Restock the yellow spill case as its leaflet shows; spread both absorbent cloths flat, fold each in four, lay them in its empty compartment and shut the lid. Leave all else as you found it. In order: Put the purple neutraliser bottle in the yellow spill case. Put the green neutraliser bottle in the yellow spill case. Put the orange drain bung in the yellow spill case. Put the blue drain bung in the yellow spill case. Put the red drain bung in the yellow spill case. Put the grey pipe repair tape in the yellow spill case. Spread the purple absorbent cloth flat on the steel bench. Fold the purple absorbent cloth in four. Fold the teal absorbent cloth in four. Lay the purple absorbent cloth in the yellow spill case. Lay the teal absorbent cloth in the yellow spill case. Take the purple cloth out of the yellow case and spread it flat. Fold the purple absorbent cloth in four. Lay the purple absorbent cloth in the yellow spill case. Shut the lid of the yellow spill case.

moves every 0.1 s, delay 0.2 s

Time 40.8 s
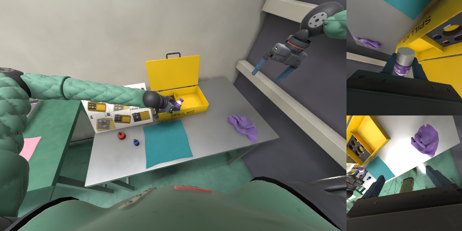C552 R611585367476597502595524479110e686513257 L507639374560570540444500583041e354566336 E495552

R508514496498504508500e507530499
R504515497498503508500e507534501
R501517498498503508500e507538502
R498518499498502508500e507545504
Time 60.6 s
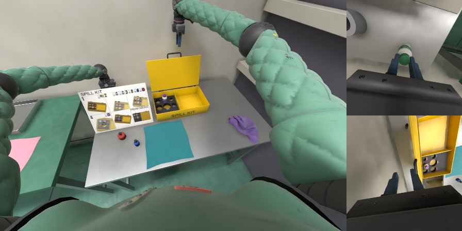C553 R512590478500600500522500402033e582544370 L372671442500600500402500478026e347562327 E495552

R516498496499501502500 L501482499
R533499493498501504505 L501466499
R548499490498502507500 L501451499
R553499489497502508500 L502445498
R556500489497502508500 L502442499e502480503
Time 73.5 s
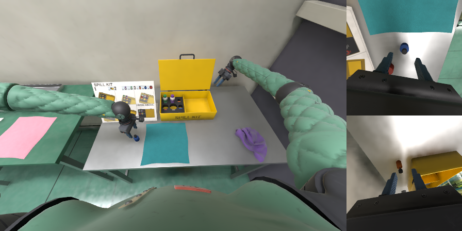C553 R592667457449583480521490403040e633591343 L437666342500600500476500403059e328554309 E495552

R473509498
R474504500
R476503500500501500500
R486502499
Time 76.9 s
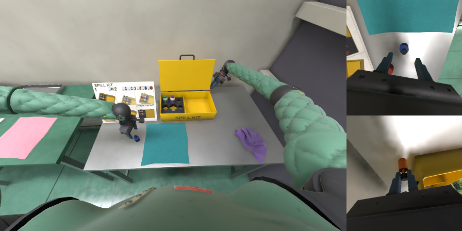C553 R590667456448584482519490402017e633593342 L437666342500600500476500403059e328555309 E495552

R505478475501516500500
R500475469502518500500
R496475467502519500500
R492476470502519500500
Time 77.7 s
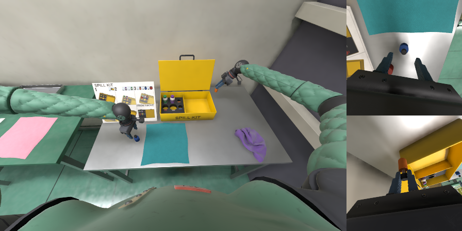C552 R586650435448584514467495406017e665583314 L436666343500600500476500403059e328555310 E495552

R468492489501519500500
R464494492501519499500
R459495495501519499500
R457496496501519499500
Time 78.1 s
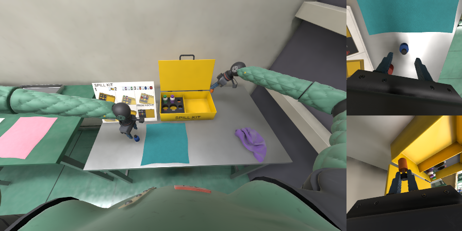C552 R574648432454584527445496417017e668581312 L436665343500600500476500403059e328555310 E495552

R456497497500520500500
R456498497500520500500
R456498496501519499500
R457498496501520499500
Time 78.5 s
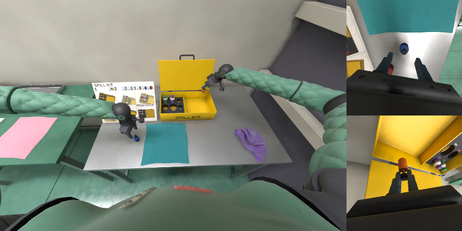C552 R556647432464585539423497436017e662583318 L437666343500600500476500403059e328555310 E495552

R457498496501520499500e469515528
R456497496500520499500e465513531
R457497497500519499500
R457498496501519499500
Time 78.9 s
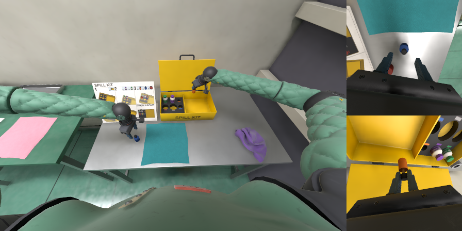C552 R536647431479585549407499464017e652588329 L437666343500600500476500403059e328555310 E495552

R459499495501520499500
R462501496501519500500
R469507498501515500500
R478514499500511499500
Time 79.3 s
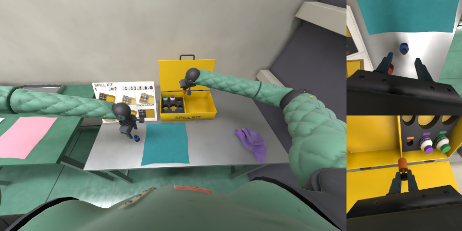C552 R519648430494584554400499490016e636596340 L437666342500600500476500403059e329555309 E495552

R488523501e477513509
R495530502500502500500e484513504
R500531503
R500528502
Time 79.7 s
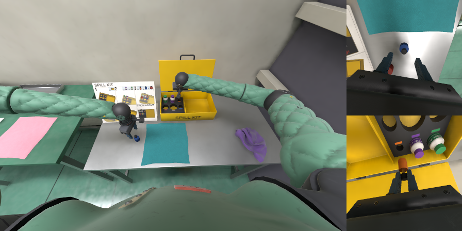C552 R514659431499584554400500498017e627601344 L437666342500600500476500403059e329555309 E495552

R500516501
R501505500
hold
hold
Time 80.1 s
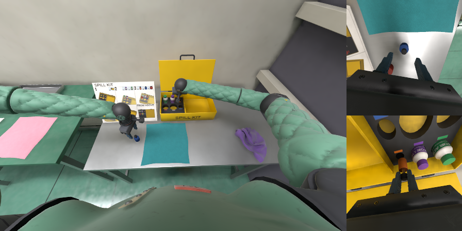C552 R514665432499584554400500498017e625605343 L437666342500600500476500403059e329555309 E495552

hold
hold
hold
R502499499
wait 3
R502502502
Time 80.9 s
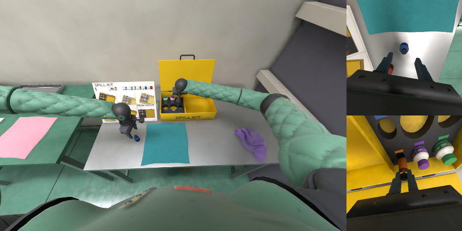C552 R514665432499584554400500498017e626605343 L437666342500600500476500403059e329555309 E495552

R503507505
R503508504
R502507501
R501506499
R501507499
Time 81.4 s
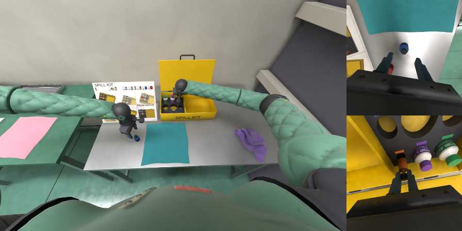C552 R515668433499584554400500498017e625606342 L437666342500600500476500403059e329555309 E495552

R501509499
R501512499
R501514499
R501512499
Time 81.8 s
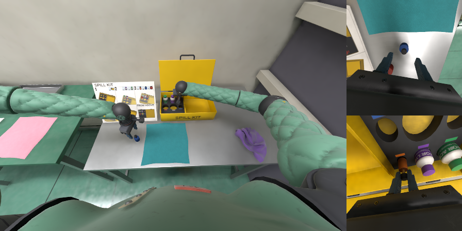C552 R515673433499584554400500498017e624608342 L437666343500600500476500403059e329555309 E495552

R500507499
hold
hold
hold
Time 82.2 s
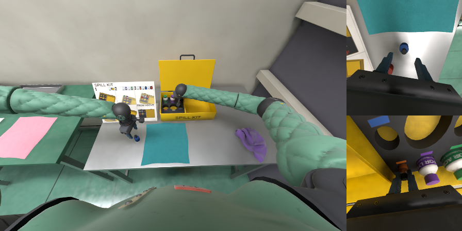C552 R515677433499584554400500498017e624610341 L437666343500600500476500403059e329555309 E495552

R501498500501500500515 L501508499
R501496499501500500511 L501518499
R501483498e499492505 L501522498
R501468496 L501521498
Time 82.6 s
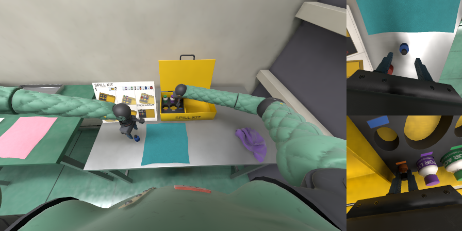C552 R515676433499584554400500498027e624610341 L437671343500600500476500403059e329557310 E495552

R501455494 L501519499
R502449492 L501517498500500500460
R501444494e503478509 L501509498500501500460e506504507
R501446493499499500500e502477509 L501503498500500500460
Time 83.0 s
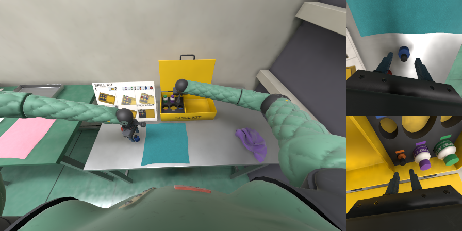C553 R515657431499584555400500498028e627603342 L437679342500600500475500403051e331562312 E495552

R502456484497497499506 L501499500500500500469
R505470471495494498507
R506485458493490497500
R507494450491486496505 L501499499
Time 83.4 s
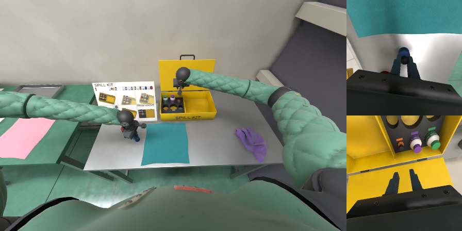C552 R515642424498586551400501493035e632595343 L437679342500600499475500403017e332562312 E495552

R509499445489485495500e517492491
R509500443489485495504e515491492 L501499499501500500504
R508501442489485495500e514493492
R508502442489485495505e514496491 L500499499500500500500
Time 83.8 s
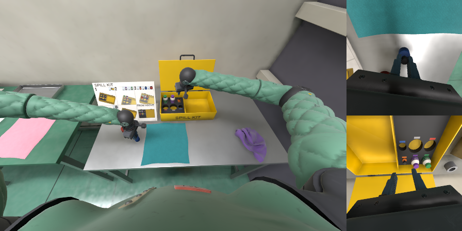C552 R518641399494593536405506470044e640591339 L437679342500600500475500403017e331562313 E495552

R509501443489485495500e511497492
R509501443489486495504e510497493
R509501442489486495500e510498493
R509500442489485495505e508498494
